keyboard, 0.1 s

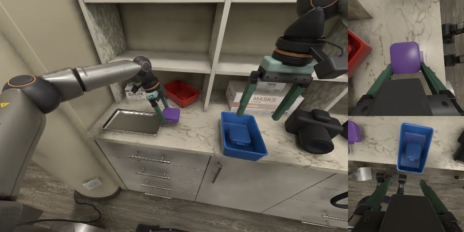R 224 218 255, 0 100 0, 99 0 -15, 80. L -37 379 438, 33 94 -4, -14 1 -99, 74. Camera 433, 0 66 75, 100 0 0

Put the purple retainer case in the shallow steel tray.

L> a24 f1 x10
